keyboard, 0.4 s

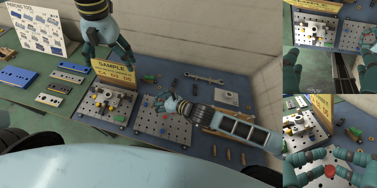R 78 501 259, -59 55 59, 71 1 70, 8, tips 19 -12 107, 19 12 107, -19 16 109, -19 -16 109. L -95 259 261, 0 100 0, 99 0 -15, 112, tips 19 66 131, 19 -66 131, -19 -66 131, -19 66 131. Base. Camera 635, 0 87 49, 100 0 0

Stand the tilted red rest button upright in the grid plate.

R> d4 f16 s1 i6 j6
